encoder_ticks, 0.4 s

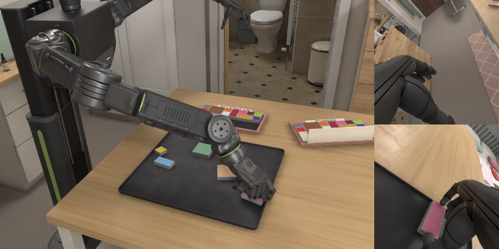R joints 93 42 -122 63 -107 38 -122, 675 -372 867, 0 -1 -100, 94 -33 0, 32, tips 13 9 92, 12 71 92, 6 37 57, -8 35 50, -18 34 46. L joints 124 69 -111 105 76 -72 49, 539 359 1091, 0 0 -100, -98 -20 0, 81, tips 13 10 103, 18 -89 104, 3 -90 105, -11 -90 102, -24 -88 86. Torso joints 701. Base. Camera 704 -1089 1496, -22 83 -50, 97 23 -5
3109,2530,656,2763,826,2485,656,32,13,9,92,12,71,92,6,37,57,-8,35,50,-18,34,46,3454,2838,782,3244,2916,1231,2602,81,13,10,103,18,-89,104,3,-90,105,-11,-90,102,-24,-88,86,701,0,0,2048

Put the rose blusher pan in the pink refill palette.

3130,2539,662,2776,836,2504,642,17,13,16,91,13,63,90,6,37,55,-8,35,50,-18,34,45,3454,2839,782,3244,2916,1232,2602,81,13,10,103,18,-89,104,3,-90,105,-11,-90,102,-24,-88,86,702,0,0,2048
